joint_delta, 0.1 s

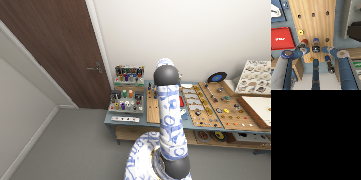R joints -16 40 -27 85 20 59 -69, 585 -17 999, 0 0 -100, 59 81 0, 38, tips 0 -27 146, 23 14 146, -24 13 147. Torso joints 590. Base. Head 3 48. Camera 19 155 1613, 67 4 -74, 5 -100 0

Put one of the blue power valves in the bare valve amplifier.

R502508504504503488498499t500500500i500500500m501500500 B500500500
